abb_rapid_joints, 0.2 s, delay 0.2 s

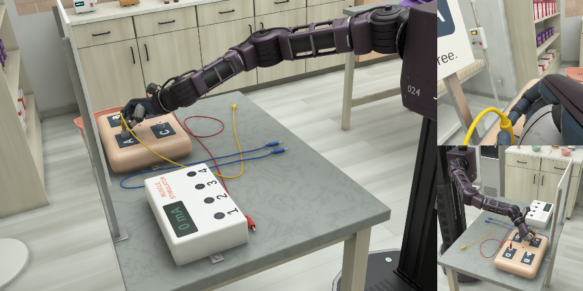R joints 75 53 -87 61 19 -49 145, 682 -478 95, 79 -1 -61, 7 -99 11, 3, tips 16 26 91, 16 45 92, 5 38 53, -9 36 47, -18 35 43. Torso joints 585. Base. Camera 879 560 582, -36 -79 -49, -89 46 -9
MoveAbsJ [75.1,52.7,-87.5,61.1,18.9,-49.2,145.0], vmax, fine, tool0;
g_MoveTo 3.3;
Set_thumb [16.3,25.6,90.7];
Set_index [15.7,45.4,91.8];
Set_middle [5.5,37.7,52.6];
Set_ring [-9.0,36.0,46.8];
Set_little [-18.4,35.4,42.9];
Set_torso [584.7];
Set_base [0.0,0.0,0.0];

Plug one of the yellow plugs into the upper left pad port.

MoveAbsJ [74.5,51.9,-87.5,59.5,18.7,-48.3,145.2], vmax, fine, tool0;
g_MoveTo 0.0;
Set_thumb [15.9,41.2,82.0];
Set_index [19.5,29.3,80.8];
Set_middle [5.5,37.7,52.5];
Set_ring [-8.7,35.8,47.0];
Set_little [-18.0,35.4,42.9];
Set_base [-0.2,0.1,0.0];
